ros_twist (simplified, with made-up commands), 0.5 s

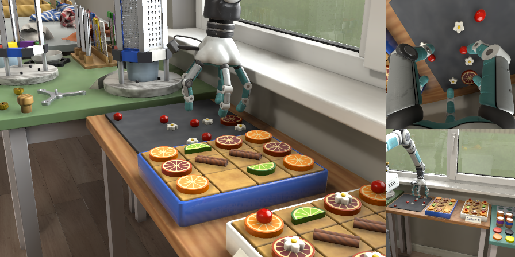R 672 -16 74, -13 -3 -99, 97 21 -13, 109, tips 0 -63 147, 60 -19 147, 37 51 147, -37 51 147, -60 -19 147. Base. Camera 212 -940 400, 38 85 -35, 91 -41 -1

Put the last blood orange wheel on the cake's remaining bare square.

twist: {linear: {x: 0.015, y: 0.037, z: -0.031}, angular: {x: 0.00, y: 0.00, z: 0.01}}
gripper: {position: 0.110}
thumb: {thumb_x: 0.000, thumb_y: 0.000, thumb_z: 0.000}
index: {index_x: 0.000, index_y: 0.000, index_z: 0.000}
middle: {middle_x: 0.000, middle_y: 0.000, middle_z: 0.000}
ring: {ring_x: 0.000, ring_y: 0.000, ring_z: 0.000}
little: {little_x: 0.000, little_y: 0.000, little_z: 0.000}
cmd_vel: {linear: {x: 0.000, y: 0.000}, angular: {z: 0.000}}
